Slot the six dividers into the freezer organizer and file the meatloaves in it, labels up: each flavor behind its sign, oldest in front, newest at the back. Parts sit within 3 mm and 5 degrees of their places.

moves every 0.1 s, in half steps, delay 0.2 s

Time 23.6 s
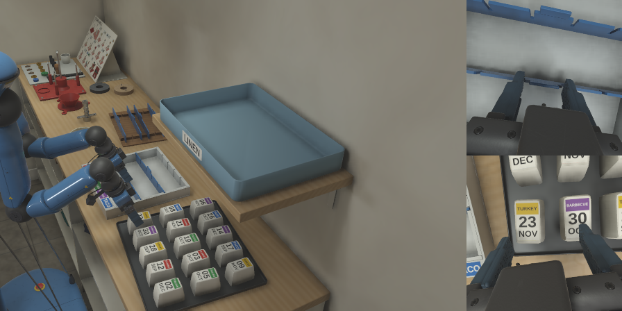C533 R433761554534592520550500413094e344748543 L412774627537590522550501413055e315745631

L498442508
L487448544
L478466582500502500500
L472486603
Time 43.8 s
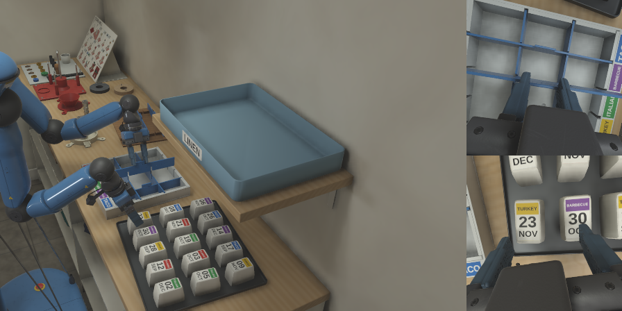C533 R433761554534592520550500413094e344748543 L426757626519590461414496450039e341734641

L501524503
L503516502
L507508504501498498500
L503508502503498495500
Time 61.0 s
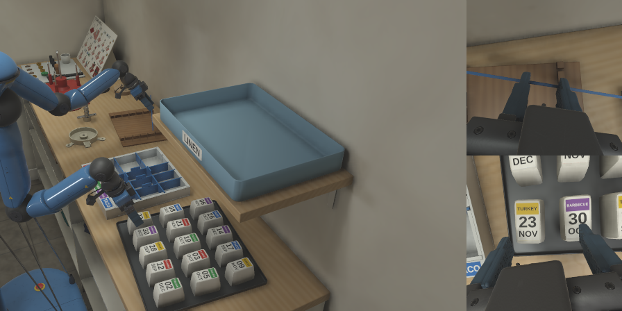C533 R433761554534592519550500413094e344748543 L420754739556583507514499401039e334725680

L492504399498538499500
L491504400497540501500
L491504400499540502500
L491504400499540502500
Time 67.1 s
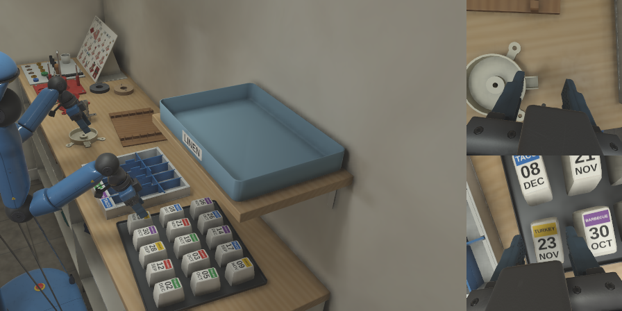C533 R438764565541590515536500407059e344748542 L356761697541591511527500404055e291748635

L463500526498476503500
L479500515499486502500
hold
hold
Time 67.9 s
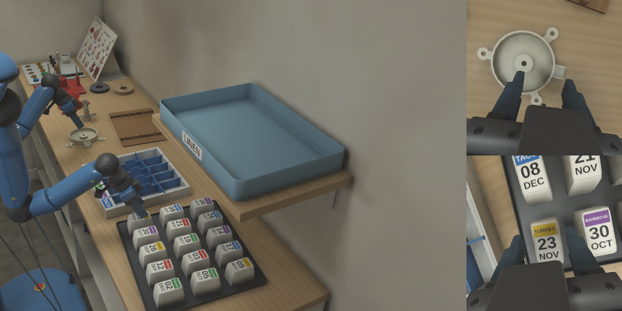C533 R438764565541590515536500407059e344748542 L345761706534592519550500414055e291748635

R500532500500500500497
R498518499
R498504499500500500497
R500500500
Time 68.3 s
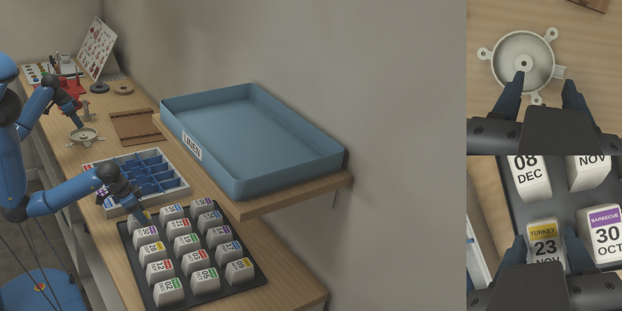C533 R438771564541590515536500407054e341748542 L345761706534592519550500414055e291748635

R500500500500500500497
hold
R500500500500500500497
hold
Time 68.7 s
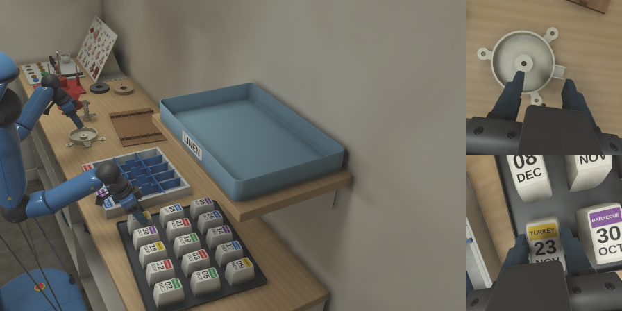C533 R438772564541590515536500407048e341748542 L345761706534592519550500414055e291748635

R500500500500500500497
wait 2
R500468500
R501436503
R502414513
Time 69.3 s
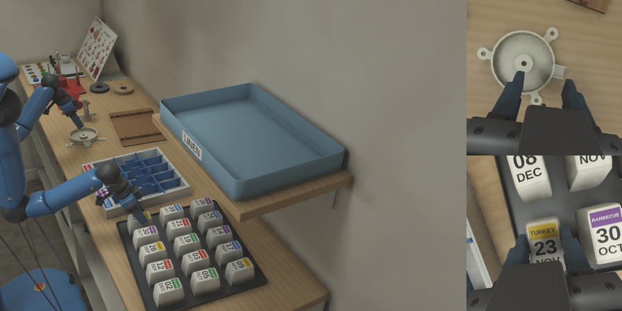C533 R438771564540590515536500407046e341748542 L345761706534592519550500414055e291748635

R500412526
R500440561500498500500
R499476593500494500500
R500494608500494500500
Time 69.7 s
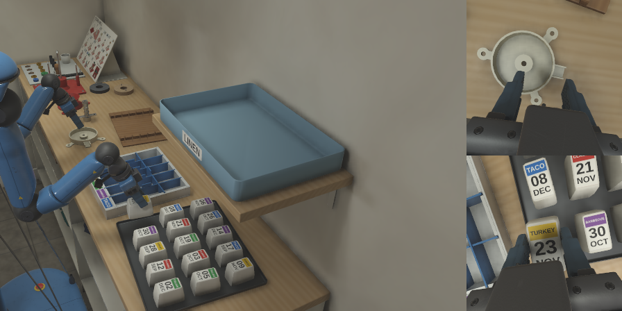C533 R438756567541590515536500407046e350748544 L345761705534592519550500414055e291748635

R499498609501494498500
R499500609501494498500
R499502609502494501500
R499502609502494501500
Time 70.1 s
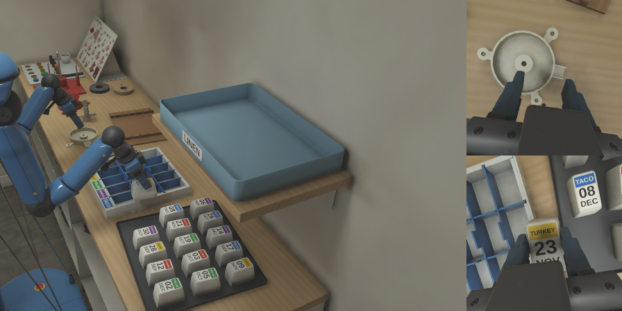C533 R438753592540590517540499408046e357748549 L345761706534592519550500414055e291748635

R500500608
R499500609501496498500
R499500609501494498500
R499500609502494501500
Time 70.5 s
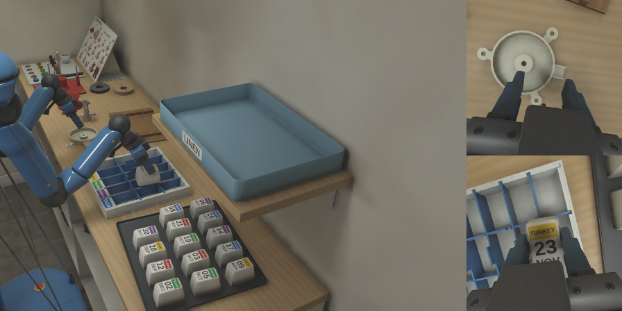C533 R438754617539590518543500410046e364745559 L345761706534592520550500414055e291748635

R499500609502494501500
R500500608501494498500
R499500605500494500500
R499500593502494501500
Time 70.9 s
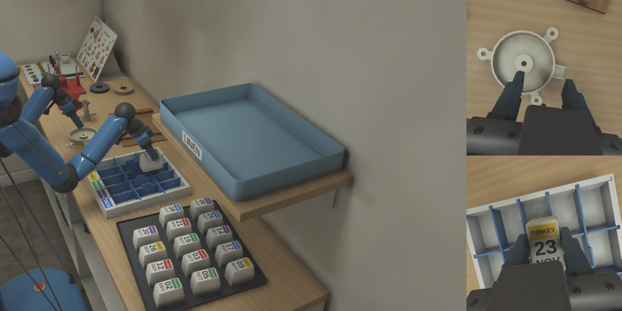C533 R437755641538590520547500412046e370740572 L345761706534592519550500414055e291748635

R500500573
R499498539
R500496512500498500500
hold
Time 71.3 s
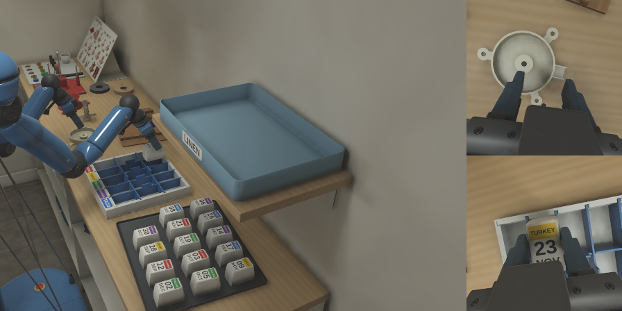C533 R437755659538590521549500413046e374733585 L345761706534592519550500414055e291748635

hold
hold
hold
R501520498
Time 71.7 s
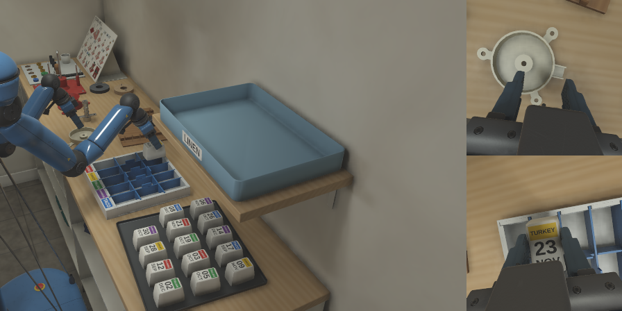C533 R437755660537590521550500413046e374732586 L345761705534592519550500414055e291748635

R500544496
R500560496
R499562497
R498550499
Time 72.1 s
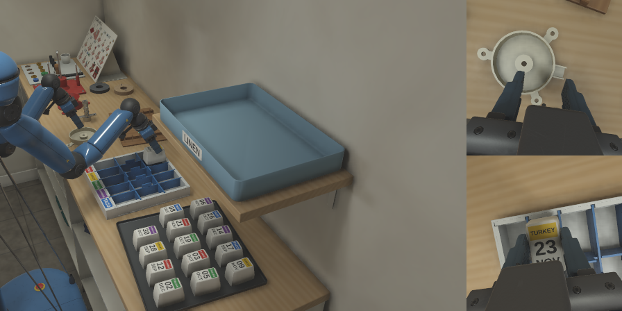C533 R438762660537590521550500413046e374734584 L345761706534592519550500414055e291748635

R499530502
R497514501
R498504499
hold
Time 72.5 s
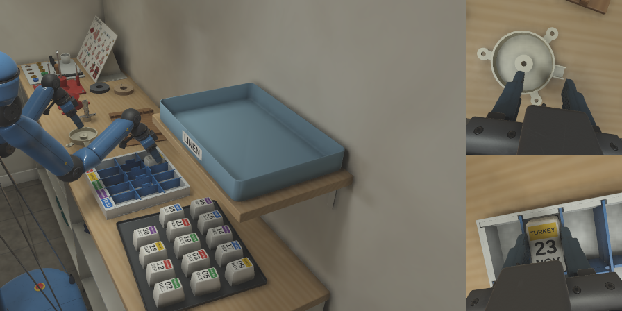C533 R438771660538590521550500413046e372735582 L345761706534592519550500414055e291748635

R499500497500500500500
hold
R500502500500500500506
hold
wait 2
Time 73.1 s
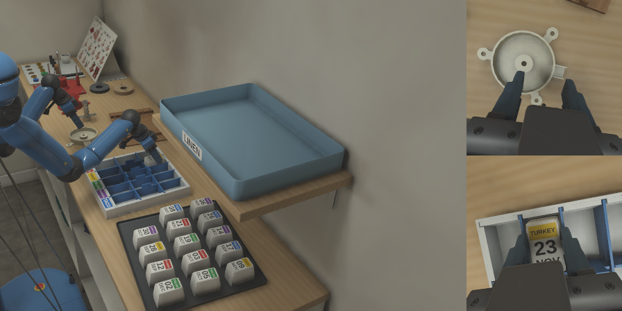C533 R437771660538590522550500413046e372736582 L345761706534592519550500414055e291748635

R500494500
R498468499
R501444491500500500506
R504450455
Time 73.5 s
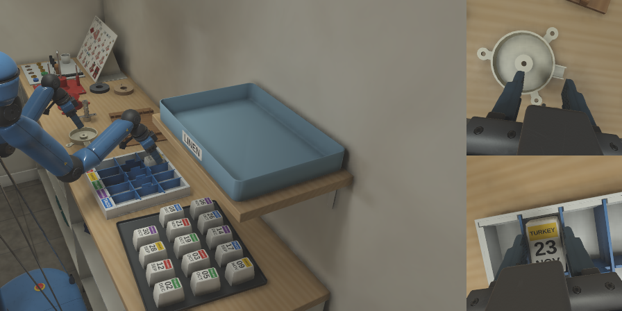C533 R438771660538590522550500413052e372736582 L345761706534592519550500414055e291748635

R506472417500502500500
R507492396500504500500
R510500391500504500500
R510502391
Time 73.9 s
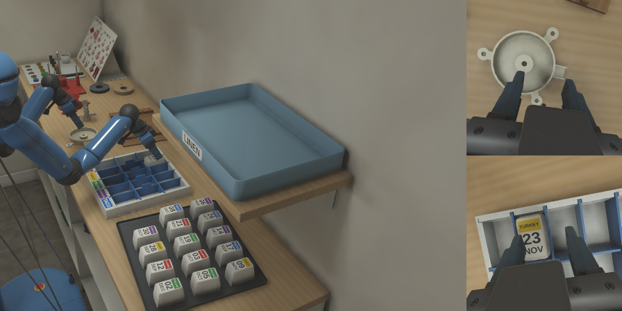C533 R438762650538590522549500413058e371738577 L345761706534592519550500414055e291748635

R509502393500502500500
R509504393500504500500
R509504393
R509502393497504501500
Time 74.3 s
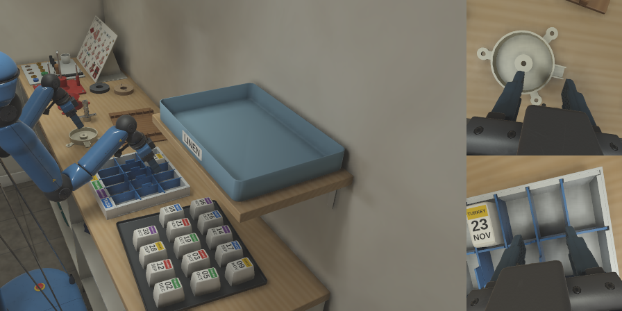C533 R440762626538590521548501412058e366744563 L345761705534592519550500414055e291748635

R507502392
R506504394500504500500
R508504395
R508502395498502499500
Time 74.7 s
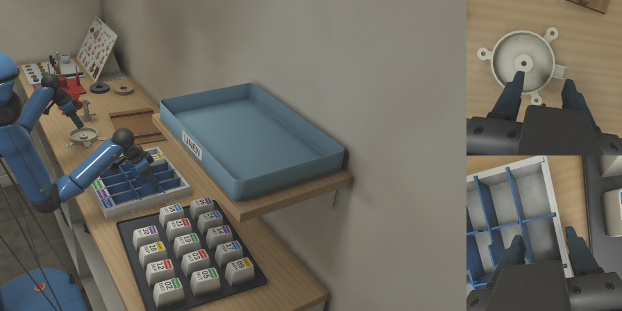C533 R442763606539590520546500411058e360747552 L345761706534592519550500414055e291748635

R509502393498504499500
R509502393
R508502395
R510502396499504502500
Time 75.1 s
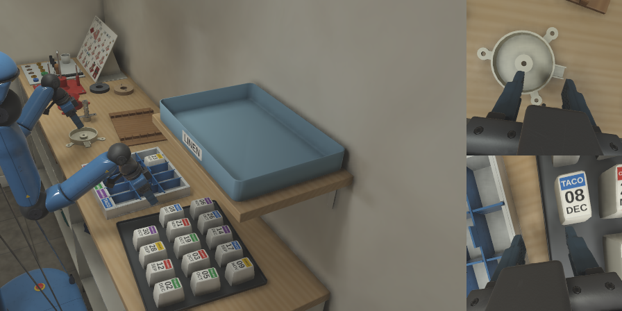C533 R444763579539590520544500410058e353748545 L345761706534592519550500414055e291748635

R509502398
R509502409498504499500
R507502427
R503502460
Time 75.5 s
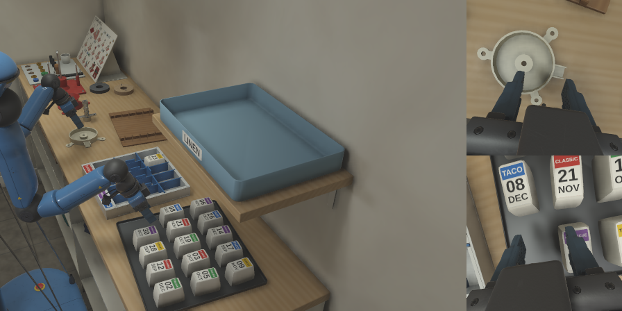C533 R445764555539590519542501409058e352748543 L345761706534592519550500414055e291748635

R500500488
hold
hold
hold
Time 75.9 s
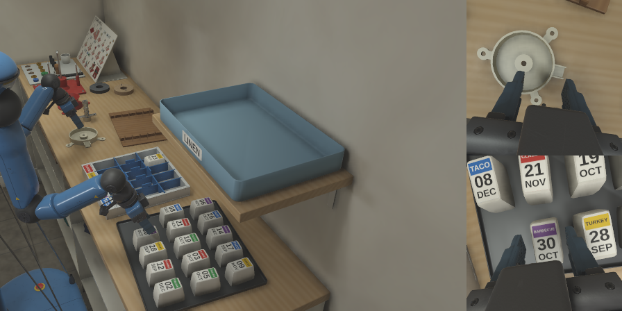C533 R446764545540590518541500409058e352748542 L345761705534592519550500414055e291748635

hold
R500514500500500500497
R500530500
R499536502
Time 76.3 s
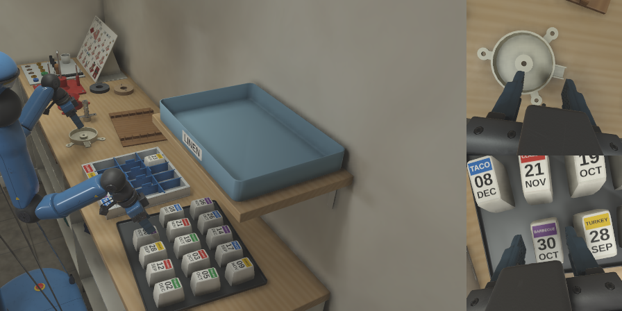C533 R446764545540590518541500409058e352748542 L345761706534592519550500414055e291748635

R500532500500502500500
R500520500500502500497
hold
R500500500500500500497
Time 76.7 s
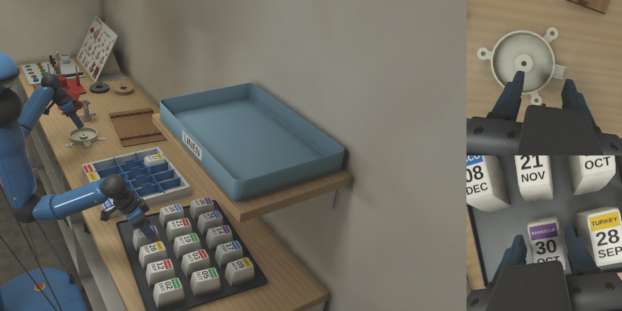C533 R446771545540590518540500408055e349748543 L345761706534592519550500414055e291748635

hold
R500498500500500500497
hold
R500498500500500500497
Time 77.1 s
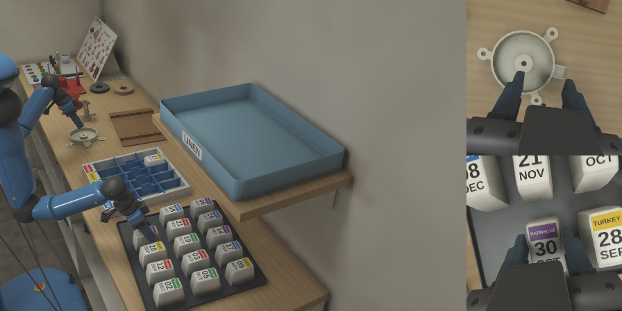C533 R446772546540590518540500408049e349748543 L345761706534592519550500414055e291748635

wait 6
R498498499
hold
hold
hold
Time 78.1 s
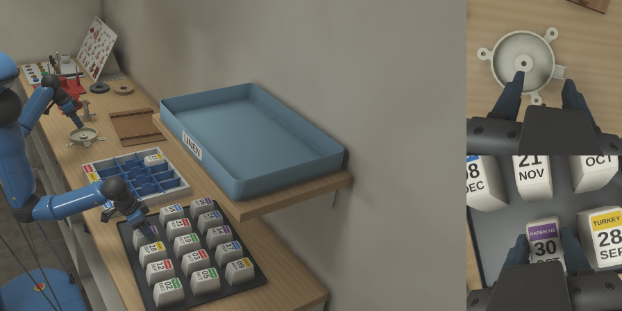C533 R446772545540590518540500408047e349748543 L345761706534592519550500414055e291748635

R500466500
R499432502
R493414512
R484414526500498500500
R469442554500496500500
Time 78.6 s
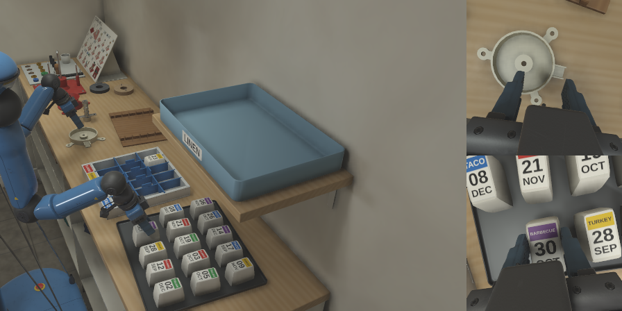C533 R446765545540590517540500408047e352748542 L345761705534592519550500414055e291748635

R453478584500496500500
R446498596500496500500
R445500598500494500500
R445502598
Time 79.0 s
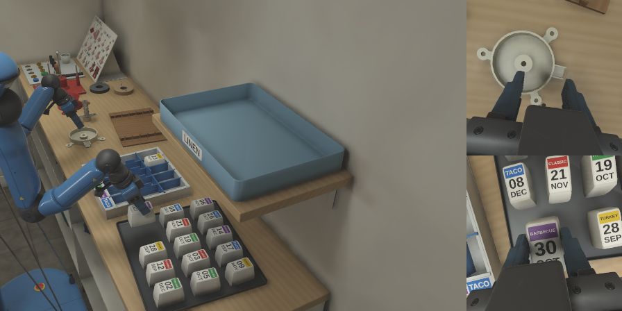C533 R440753557539590518542500409047e353748543 L345761705534592520550500414055e291748635

R446504596502496501500
R448502597503494499500
R448502597503494499500
R446502596500494500500
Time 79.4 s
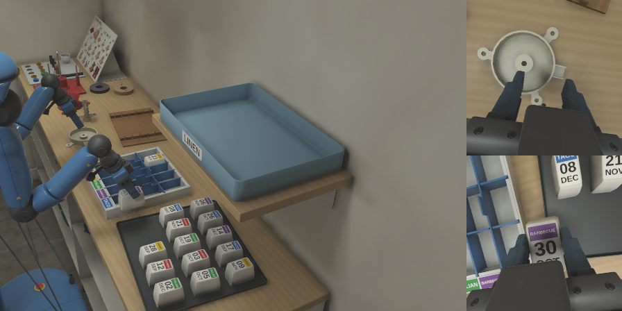C533 R429753576539590519544499410047e346748543 L345761706534592519550500414055e291748635

R447502594500494500500
R453502584502496501500
R463502569502496501500
R479500539
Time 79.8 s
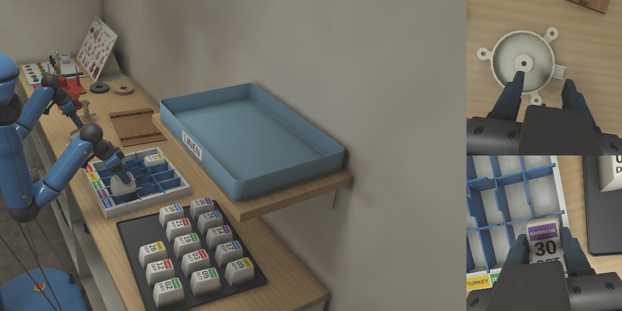C533 R416754600539590521548499412047e346748543 L345761706534592519550500414055e291748635

hold
hold
hold
hold
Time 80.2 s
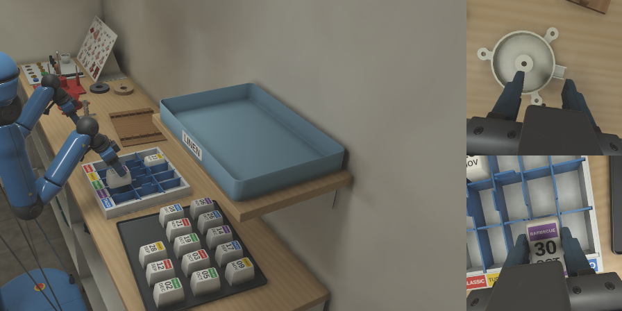C533 R411755609538590522550500413047e348748545 L345761706534592519550500414055e291748635

hold
R499500502
hold
R500500500
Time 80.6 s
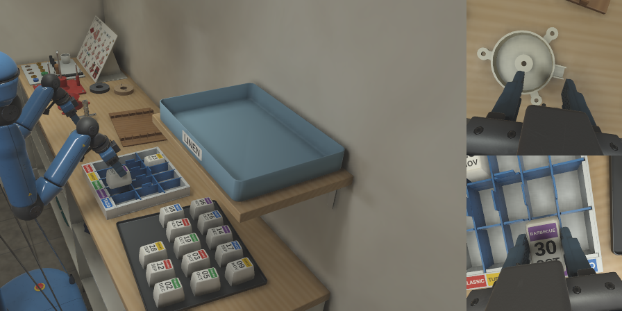C533 R411755609538590522550500413047e348748545 L345761706534592519550500414055e291748635

hold
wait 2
R500520500
R499542497
R499558497
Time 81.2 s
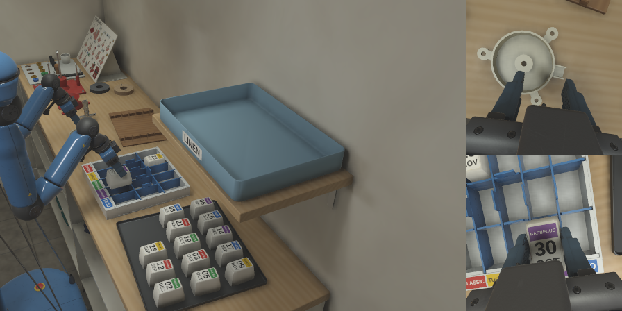C533 R411755609538590522550500413047e348748545 L345761706534592519550500414055e291748635

R498562499
R500550500
R500532500
R498516499
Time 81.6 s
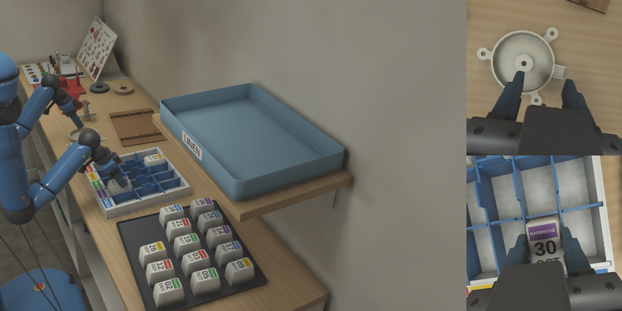C533 R411769609538590522550500413047e344748540 L345761705534592519550500414055e291748635

hold
hold
R500500500500500500506
hold
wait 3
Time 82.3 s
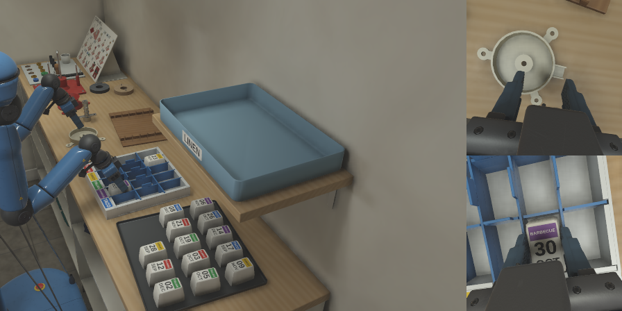C533 R411772609538590522550500413047e342748538 L345761706534592519550500414055e291748635

hold
R500482500
R500452500
R511446478500500500506
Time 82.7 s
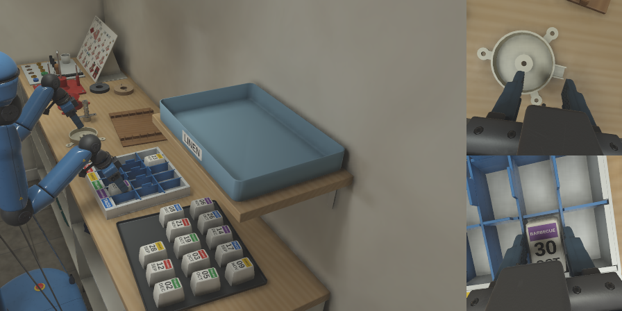C533 R411772609538590522550500413053e342748538 L345761706534592519550500414055e291748635

R532464440
R547484412500502500500
R551496402
R551502402500502500500
